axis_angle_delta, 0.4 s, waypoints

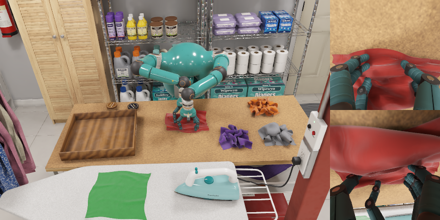R 579 -25 26, 33 1 -94, 4 100 3, 100, tips 0 -59 145, 12 58 147, -12 58 147. L 635 -7 17, -2 1 -100, -3 -100 -1, 70, tips 0 44 145, 12 -43 147, -12 -43 147. Base. Camera 1967 -32 1102, -81 -6 -58, -4 100 -5

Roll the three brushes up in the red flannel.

right position: 0.0 0.0 -0.7; rotation: -0.85 0.48 0.22 0.3; gripper: 10.0; thumb: 0.0 0.0 0.0; index: 0.0 0.0 0.0; middle: 0.0 0.0 0.0
left position: 0.0 0.0 -0.2; rotation: -0.34 0.94 -0.06 0.1; thumb: 0.0 0.0 0.0; index: 0.0 0.0 0.0
base: 0.0 0.0 0.0
